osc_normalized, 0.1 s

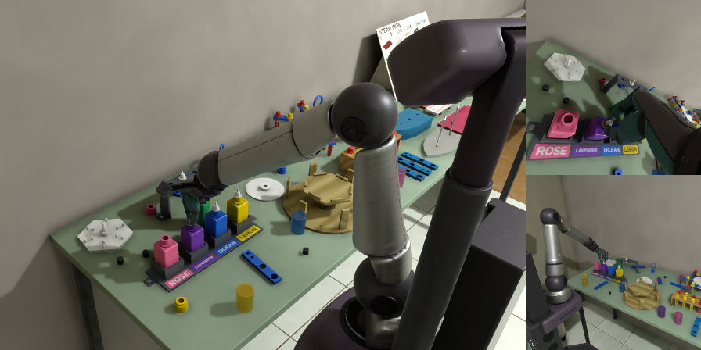R 534 66 122, 3 -2 -100, 93 -37 4, 3, tips 16 33 125, 16 57 127, 7 45 63, -10 43 56, -22 41 51. Base. Camera -188 667 880, 53 -63 -56, -74 -67 5

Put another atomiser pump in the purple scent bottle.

[0.003, 0.000, 0.021, 0.000, 0.000, 0.000, 0.82, -0.001, -0.024, 0.001, -0.004, 0.027, -0.002, 0.000, 0.000, 0.006, 0.000, -0.004, 0.007, 0.000, 0.000, 0.000, 0.000, 0.000, 0.000]
